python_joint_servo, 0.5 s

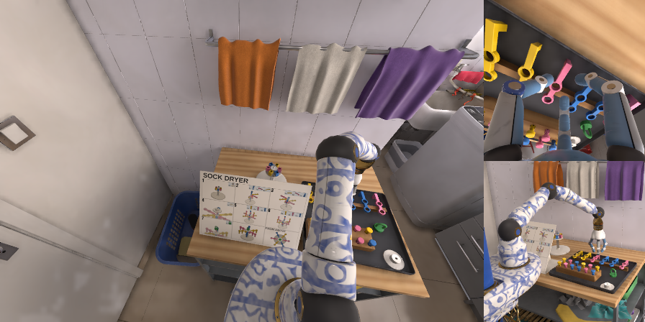R joints -1 61 -43 79 46 58 40, 565 -228 70, 0 1 -100, -4 -100 -1, 40, tips 0 -28 146, 24 14 147, -25 14 146. Torso joints 594. Base. Camera 18 164 796, 66 11 -74, 17 -99 0
arm.servo_j([-0.013, 1.063, -0.750, 1.387, 0.795, 1.007, 0.698])
arm.gripper.move(0.040)
arm.move_thumb(0.000, -0.028, 0.146)
arm.move_index(0.024, 0.014, 0.147)
arm.move_middle(-0.025, 0.014, 0.146)
torso.move(0.594)
base.move(0.000, 0.000, 0.000)

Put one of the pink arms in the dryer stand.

arm.servo_j([0.001, 1.092, -0.723, 1.391, 0.813, 0.961, 0.672])
arm.gripper.move(0.041)
arm.move_thumb(0.000, -0.028, 0.147)
arm.move_index(0.025, 0.015, 0.147)
arm.move_middle(-0.025, 0.014, 0.147)
